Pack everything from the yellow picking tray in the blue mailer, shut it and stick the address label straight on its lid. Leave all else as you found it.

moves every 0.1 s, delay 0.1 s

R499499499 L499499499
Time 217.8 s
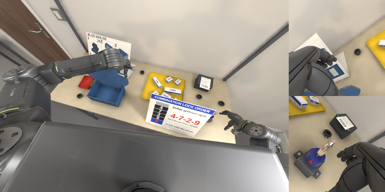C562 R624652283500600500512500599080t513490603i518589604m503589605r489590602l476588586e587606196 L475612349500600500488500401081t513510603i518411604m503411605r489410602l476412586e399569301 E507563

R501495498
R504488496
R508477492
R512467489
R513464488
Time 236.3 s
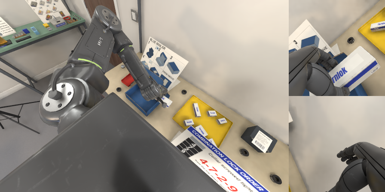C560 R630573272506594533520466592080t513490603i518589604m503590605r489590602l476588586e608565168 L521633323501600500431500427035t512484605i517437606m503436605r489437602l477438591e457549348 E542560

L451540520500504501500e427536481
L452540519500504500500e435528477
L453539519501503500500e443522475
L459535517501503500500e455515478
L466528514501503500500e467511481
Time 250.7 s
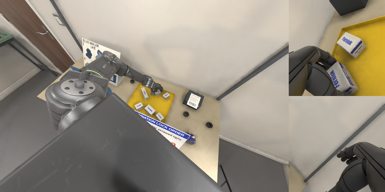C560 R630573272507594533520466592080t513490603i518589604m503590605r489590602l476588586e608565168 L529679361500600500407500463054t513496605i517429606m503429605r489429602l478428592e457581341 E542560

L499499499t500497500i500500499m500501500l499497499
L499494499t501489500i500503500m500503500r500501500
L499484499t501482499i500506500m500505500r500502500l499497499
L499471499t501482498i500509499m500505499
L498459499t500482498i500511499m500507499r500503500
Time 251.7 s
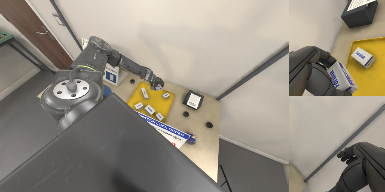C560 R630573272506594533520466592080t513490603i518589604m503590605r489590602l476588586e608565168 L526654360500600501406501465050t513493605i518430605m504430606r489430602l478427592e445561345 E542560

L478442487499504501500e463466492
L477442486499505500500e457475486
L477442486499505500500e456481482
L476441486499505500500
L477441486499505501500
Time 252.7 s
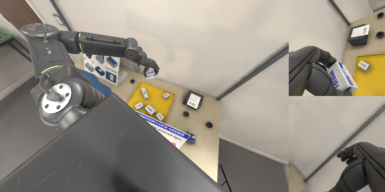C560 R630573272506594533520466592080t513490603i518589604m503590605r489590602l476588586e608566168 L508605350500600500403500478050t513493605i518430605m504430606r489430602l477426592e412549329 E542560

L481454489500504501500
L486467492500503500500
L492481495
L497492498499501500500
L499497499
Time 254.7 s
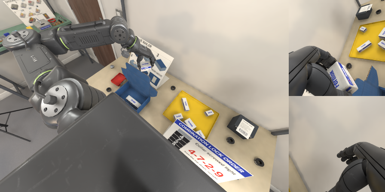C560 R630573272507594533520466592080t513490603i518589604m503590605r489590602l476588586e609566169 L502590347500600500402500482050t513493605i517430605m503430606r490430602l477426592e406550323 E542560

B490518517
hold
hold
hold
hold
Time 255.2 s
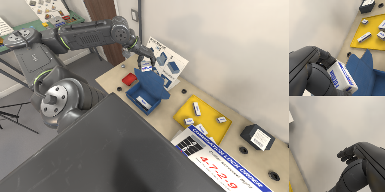C560 R630574272507594533520466592080t513490603i518589604m503590605r489590602l476588586e609566168 L502590347500600500402500482050t513493605i517430605m503430606r490430602l477426592e408550325 E542560

Lt499482498m501507499
hold
hold
hold
hold
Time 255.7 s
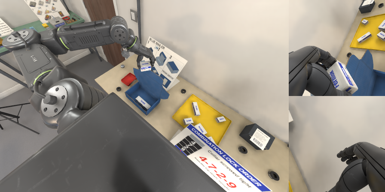C560 R630573272507594533520466592080t513490603i518589604m503590605r489590602l476588586e609566168 L502590347500600500402500482050t513493605i518430605m504430606r490430602l477426592e408550324 E542560

hold
hold
hold
hold
L494510500500497500500
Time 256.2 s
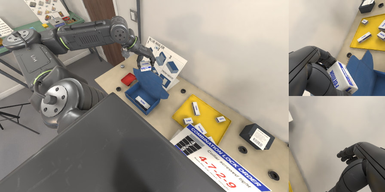C560 R630573272507594533520466592080t513490603i518589604m503590605r489590602l476588586e608566168 L502590347500600500402500482050t513493605i518430605m504430606r490430602l477426592e407550324 E542560

L491525502500493500500
L486542503500489500500
L483554503500486500500
L480560503500485500500
L479563503501484500500
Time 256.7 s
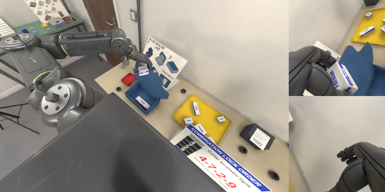C560 R630573273507594533520466592080t513490603i518589604m503590605r489590602l476588586e608566168 L496607349500600499406500467050t512493605i518430605m504430606r490430602l477426592e404552321 E542560

L479564504501484500500
L479564504501484500500
L479564504500484500500
L479564504500484500500
L479564504500484500500
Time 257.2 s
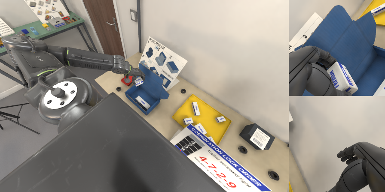C560 R630573273507594533520466592080t513490603i518589604m503590605r489590602l476588586e608566168 L489632351500600500415500448050t512493605i518430605m504430606r490430602l477426592e406552323 E542560

L480562503501485500500t501481498
L483555502501487500500e525510522
L486545502501489500500e520513516
L491529500500493499500
hold
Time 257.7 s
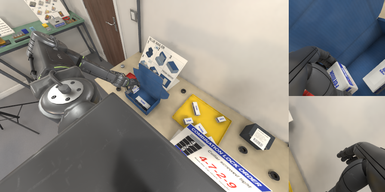C560 R630573273507594533520466592080t513490603i518589604m503590605r489590602l476588586e608566168 L481656353500600500427500431050t513493605i518430605m504430606r490430602l477426592e414556330 E542560

hold
hold
hold
hold
L500505501499500500500
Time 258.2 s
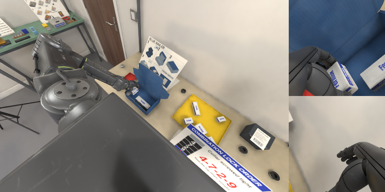C560 R630573273507594533520466592080t513490603i518589604m503590605r489590602l476588586e608566168 L481657353501600500428500430050t513493605i518430605m504430606r490430602l477426592e415556331 E542560

L500512501498501499500
L500522500
L499530500
L499535499
L500536499
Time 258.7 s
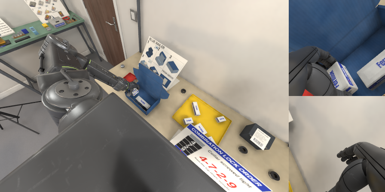C560 R630573273507594533520466592080t513490603i518589604m503590605r489590602l476588586e608566168 L481665353501600498428500431050t513493605i518430605m504430606r490430602l477426592e420561334 E542560

L500530498
L499523498
L499515498
L499510499
L499506499
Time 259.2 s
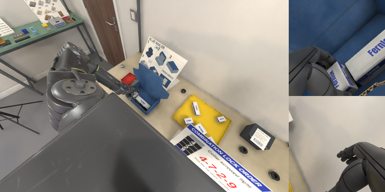C560 R630573272507594533520466592080t513490603i518589604m503590605r489590602l476588586e608566168 L481676353501600498428500431050t513493605i518430605m504430606r490430602l477426592e425568335 E542560

hold
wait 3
Lt500490499i500505500m500503499r500501500l500499500
Lt501500500i500501500m500501500r500501500l500499500
L500499500t500501500i500499500m500499500r500499500
Lt500501500i500498500m500498500r500498500l500499500
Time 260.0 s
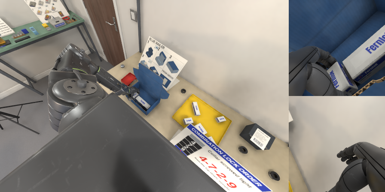C560 R630573273507594533520466592080t513490603i518589604m503590605r489590602l476588586e608566168 L481677353501600498428500431052t513495605i518430605m504430606r490430602l477425592e425569335 E542560

Lt500501500i500497500m500497500r500497500l500498499
Lt500502500i500497500m500497500r500496500l500497499
Lt500503500i500496500m500496500r500496500
Lt499502500r500496500
hold
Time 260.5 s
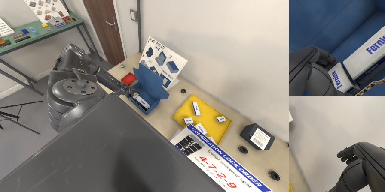C560 R630573273507594533520466592080t513490603i518589604m503590605r489590602l476588586e608566168 L481677353501600498428500431060t513497605i518425605m504425606r490425602l477422591e425569335 E542560

hold
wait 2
L499493499
L499482499
L499468499
L499455499
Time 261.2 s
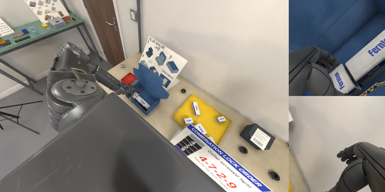C560 R630573272507594533520466592080t513490603i518589604m503590605r489590602l476588586e608566168 L481672353501600498428499431061t512498605i518424605m504424605r490424602l477422591e423565335 E542560

L501447499500501500500
L503442497500503500500
L508439496501507500500
L513437494501512500500
L517435494502516501500
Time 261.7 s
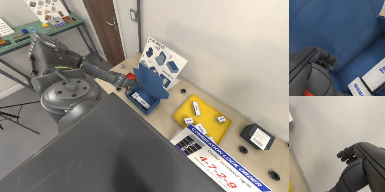C560 R630573273507594533520466592080t513490603i518589604m503590605r489590602l476588586e608566168 L483648353500600499423500436061t512498605i518424605m504424605r490424602l477422591e410554327 E542560

L519434493503518501500
L520433493503518501500
L520433492503519500500
L520433492503519501500
L519434492503519501500
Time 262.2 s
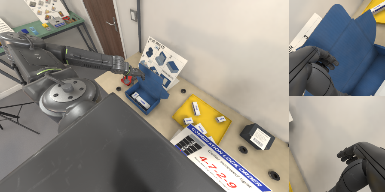C560 R630573273507594533520466592080t513490603i518589604m503590605r489590602l476588586e608566168 L492617350499600505408501460061t512498605i518424605m504424605r490424602l477422591e403549320 E542560

L519434492503518501500
L519434492503518501500
L518438493502517501500
L516446494502515501500
L511460495501511500500
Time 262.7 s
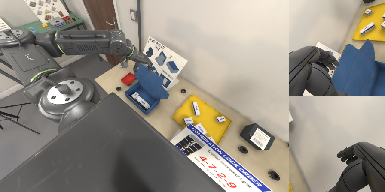C560 R630573273507594533520466592080t513490603i518589604m503590605r489590602l476588586e608566168 L499594348499600508402501481061t512498605i518424605m504424605r490424602l477422591e405547322 E542560

L506477497
L502490498
L500496499500501500500
hold
hold
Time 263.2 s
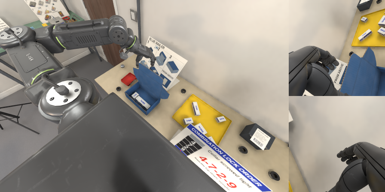C560 R630573273507594533520466592080t513490603i518589604m503590605r489590602l476588586e608566168 L501588347500600509401501487061t512498605i518424605m504424605r490424602l477422591e406547323 E542560

B500499499
B503494494
B509483483
B515471472
B519461462
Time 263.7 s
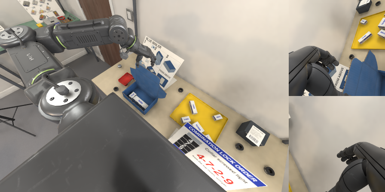C560 R631572272507594533520466592080t513490603i518589604m503590605r489590602l476588586e612566167 L502588347500600509401502487061t512498605i518424605m504424605r490424602l477422591e410547323 E542560

L509499496 B523453453
B526447448
B526445446
B525446446
B524449449
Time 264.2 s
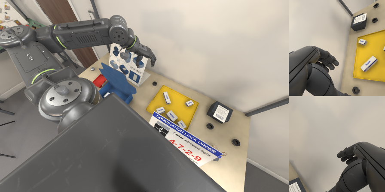C560 R629573272506594533520466592080t513490603i518589604m503590605r489590602l476588586e607565167 L501588347499600509401500487061t512498605i518424605m504424605r490424602l477422591e404547323 E542560

B522455456
B518464464
B513474474
B507486486
hold
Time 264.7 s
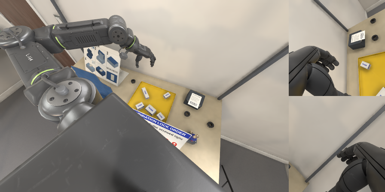C559 R629574273506594534520466592080t513490603i518589604m503590605r489590602l476588586e605565169 L500588347499600509401500487061t512498605i518424605m504424605r490424602l477422591e403547323 E542560

hold
hold
hold
hold
hold
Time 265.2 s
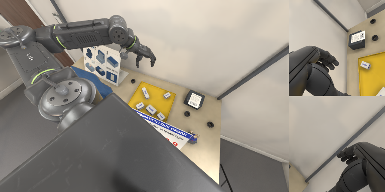C560 R630573273507594533520466592080t513490603i518589604m503590605r489590602l476588586e609566168 L501588347500600509401501487061t512498605i518424605m504424605r490424602l477422591e407547323 E542560

hold
hold
hold
hold
hold
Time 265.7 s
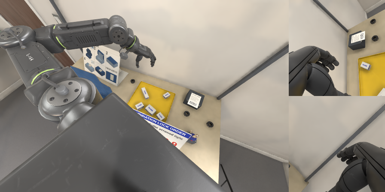C560 R630573272507594533520466592080t513490603i518589604m503590605r489590602l476588586e609566168 L501588347500600509401501487061t512498605i518424605m504424605r490424602l477422591e406547323 E542560

hold
hold
hold
L500501501501500500500
L502505505502500501500
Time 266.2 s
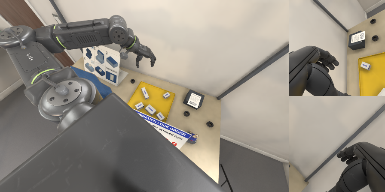C560 R630573273507594533520466592080t513490603i518589604m503590605r489590602l476588586e608566168 L501588347499600509401501487061t512498605i518424605m504424605r490424602l477422591e406547323 E542560

L505510511503499501500
L509516515504499502500
L512521519505499502500
L516527521506499502500
Re499500501 L518534521506499501500e520514518
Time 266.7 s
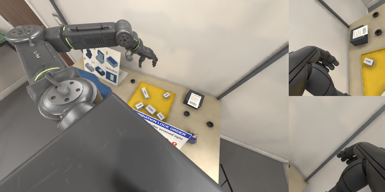C560 R630573273507594533520466592080t513490603i518589604m503590605r489590602l476588586e608566168 L505596354497599514401499486061t512498605i518424605m504424605r490424602l477422591e411548329 E542560

L519541520506499500500e521521516
L519549518505499499500e521531514
L518556515504498498500e519538510
L514561511503497497500e517542505
L508565507503495497500e512546498
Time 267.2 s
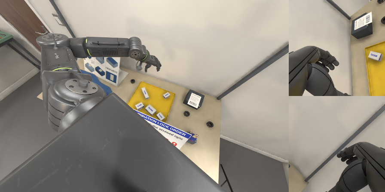C560 R630573272507594533520466592080t513490603i518589604m503590605r489590602l476588586e608565168 L514619362498598520401501483061t512498605i518424605m504424605r490424602l477422591e420560334 E542560

L501568503502494498500e508549491
L493568498501493498500e503547485
L485567495500492499500e499544480
L479563492500492500500e496539477
L475557491500492501500e494534475
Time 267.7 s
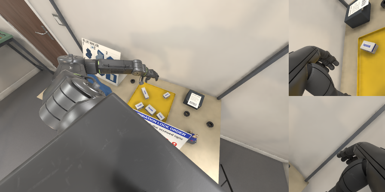C560 R630573272507594533520466592080t513490603i518589604m503590605r489590602l476588586e608565168 L511644362497598520403503474061t512498605i518424605m504424605r490424602l477422591e421579328 E542560

L475549490500493502500e493528476
L477539490500495502500e494522480
L482528492500496502500e495515485
L488516495e497509491
Le499504495
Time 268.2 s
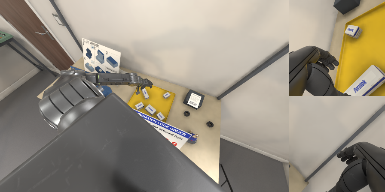C560 R630573273507594533520466592080t513490603i518589604m503590605r489590602l476588586e608566168 L503660359494598520406501467061t512498605i518424605m504424605r490424602l477422591e419587321 E542560

hold
L499500499
hold
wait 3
L499498499
L499496499
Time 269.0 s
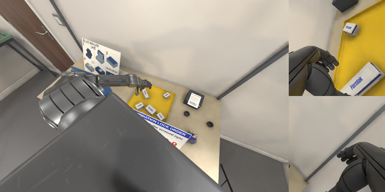C560 R630573273507594533520466592080t513490603i518589604m503590605r489590602l476588586e608566168 L502661359493598520406500467061t512498605i518424605m504424605r490424602l477422591e418588320 E542560

hold
hold
hold
hold
L499507500t500495500i500505500m500505500r500504500l500505501
L499516500
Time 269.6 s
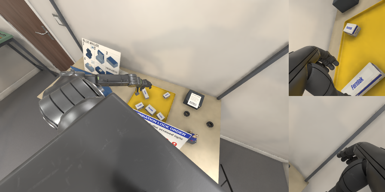C560 R630573273507594533520466592080t513490603i518589604m503590605r489590602l476588586e608566168 L502661359493598520406500467059t512497605i518425605m504425606r490424602l478424591e418588320 E542560

L499527500i500505500m500505500r500504500l499504501
L499534499i500501500m500501500r500503500
L499536499t500492500i500504500m500502500
L499533499t500499500i500501500m500501500
L499525499t501493500i500505500m500503500
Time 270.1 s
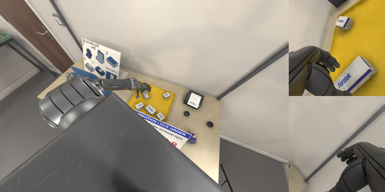C560 R630573273507594533520466592080t513490603i518589604m503590605r489590602l476588586e608566168 L502675359493598520406500467046t512490605i518431605m504430606r490429602l477427592e423595317 E542560

L499517499t500502500i500499500m500500499
L499509499m500499500
hold
hold
hold
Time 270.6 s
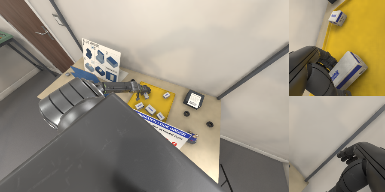C560 R630573273507594533520466592080t513490603i518589604m503590605r489590602l476588586e608566168 L502679359493598520406500467048t512491605i518430605m504430606r490429602l477427592e424598316 E542560

hold
Lt500495500i500505500m500505500r500505500l500504500
hold
Li500505500m500505500r500505500
Lt500496500i500505500m500506500r500505500l500503500
Lt500496500i500505500m500506500r500505500l500503500
Lt500496500i500505500m500506500r500505500l500503500
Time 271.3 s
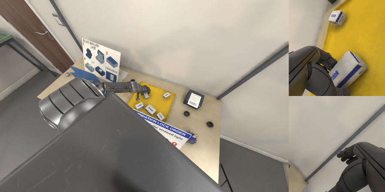C560 R630573273507594533520466592080t513490603i518589604m503590605r489590602l476588586e608566168 L502679359493598520406500467035t513485605i518437605m504437606r490436602l477433592e424598316 E542560

Lt500496500i500505500m500506500r500505500l500503500
Lt500495500i500505500m500506500r500506500l500503500
Lt500499500i500501500m500501500r500506500l500504500
Lt501491498i500503499m500502498r500505500l500509500
Lt501484496i500506498m500503498r500502499
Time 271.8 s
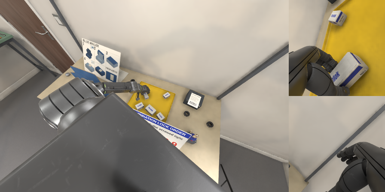C560 R630573273507594533520466592080t513490603i518589604m503590605r489590602l476588586e608566168 L502679359493598520406500467030t513484605i518442606m504442606r490443603l477438592e424598316 E542560

Lt501479495i500508498m500505498r500503499
Lt500481495i500509498
Li500510497m500506498l500502500
L500493499
L500482499
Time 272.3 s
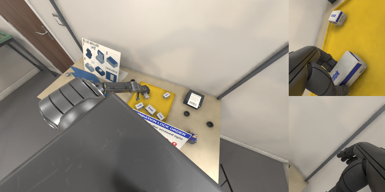C560 R630573273507594533520466592080t513490603i518589604m503590605r489590602l476588586e608566168 L502679359493598520406500467027t514482605i518442605m503442605r489443603l477445592e424597316 E542560

L499469500
L499457500
L497448500
L495442501500501500500
L492438502501502500500
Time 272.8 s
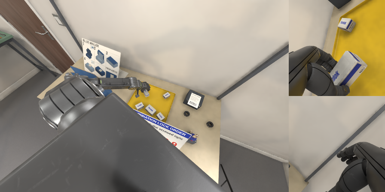C560 R630573273507594533520466592080t513490603i518589604m503590605r489590602l476588586e608566168 L501661359493598520406501467027t514482605i518442605m503443605r489444603l477446592e418587320 E542560

L489436503502502500500
L486435505502503500500t498481495i499510498m500505499
L485434505502503500500
L485434505502503500500
L486434504502503499500
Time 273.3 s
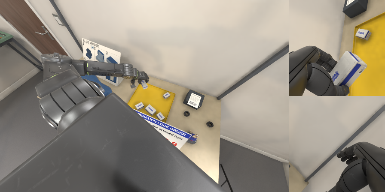C560 R630573273507594533520466592080t513490603i518589604m503590605r489590602l476588586e608566168 L496633362494597524405502470027t513482605i517442605m503443606r489443603l477446592e411560327 E542560

L486434504502503500500
L486434504502503500500
L485433504502503500500
L484433505502503499500
L485438505503502499500
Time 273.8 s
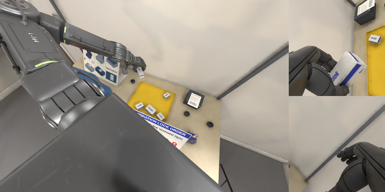C560 R630573272507594533520466592080t513490603i518589604m503590605r489590602l476588586e608566168 L491608364496596527403503474027t513482605i517442605m503443606r489443603l477446592e415518324 E542560

L487446505502502499500
L491461503
L495477502501501500500r501504498
hold
hold
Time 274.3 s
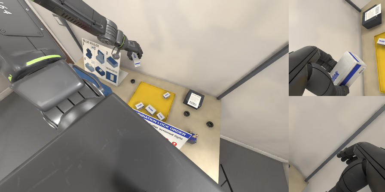C560 R630573273506594533520466592080t513490603i518589604m503590605r489590602l476588586e608566168 L487591366497595530403504477027t513482605i517442605m503443606r490444602l477446592e425497315 E542560

Lr500503499
hold
hold
hold
hold
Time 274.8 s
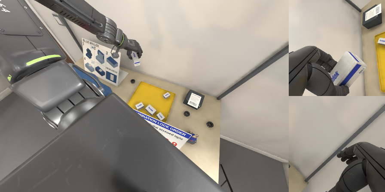C560 R630573272507594533520466592080t513490603i518589604m503590605r489590602l476588586e608566168 L487590366497595530403504477027t513482605i517442605m503443606r490443602l477446592e425497315 E542560

L499500499
hold
hold
hold
hold
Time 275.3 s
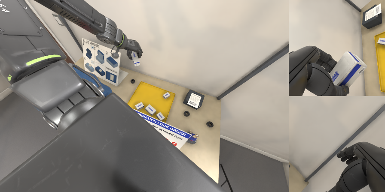C560 R630573273507594533520466592080t513490603i518589604m503590605r489590602l476588586e608566168 L487591366497595530403504477027t513482605i517442605m503443606r490443602l477446592e425497315 E542560

B500501501
B497506506
B491516517
B485528529
B480539539
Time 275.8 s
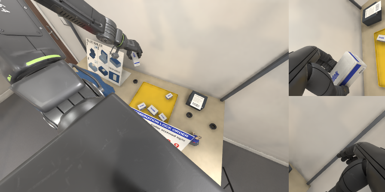C559 R628574273506594534520466592080t513490603i518589604m503590605r489590602l476588586e605565169 L485590366496595530403503477027t513482605i517442605m503443606r490443602l477446592e421497316 E542560

Lt498482495r500502499 B475546546
B471551552
B470553555
B471553555
B472550551
